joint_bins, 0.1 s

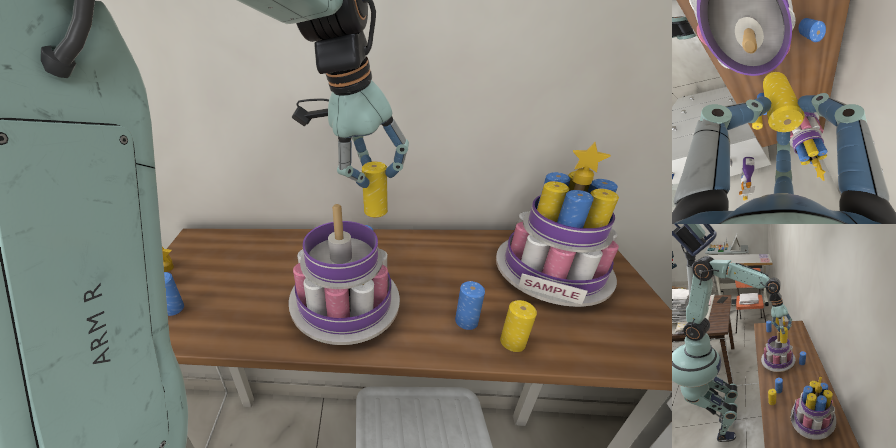R joints 15 4 95 -6 59 27, 465 -154 301, 20 -19 -96, 75 -60 27, 36, tips 0 -25 146, 23 13 146, -23 13 146. Torso joints 251. Base. Camera -82 -164 559, 83 12 -55, 10 -99 -7

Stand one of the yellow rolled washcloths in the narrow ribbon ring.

126 120 132 127 132 130 39 128 128 128 128 128 128 128 128 128 128 128 128 128
